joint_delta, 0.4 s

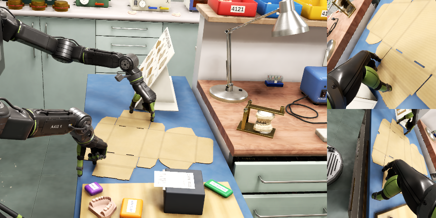R joints 75 64 -101 110 83 -40 -17, 411 -219 19, -5 -10 -99, 47 88 -11, 52, tips 15 1 125, 14 93 125, 6 44 74, -10 40 66, -21 39 60. L joints 57 26 -55 64 57 -63 -4, 618 159 20, -10 7 -99, -84 53 12, 58, tips 15 3 125, 15 -96 125, 6 -44 74, -10 -40 66, -21 -39 60. Torso joints 439. Base. Camera 457 -1359 778, 15 89 -43, 99 -13 8

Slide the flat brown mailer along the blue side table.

R499494503481516498480499t500500500i500499500m500500500l500500500 L476548511557533490461499t500500500i499501500m500500500r500500500l500500499 B500500500
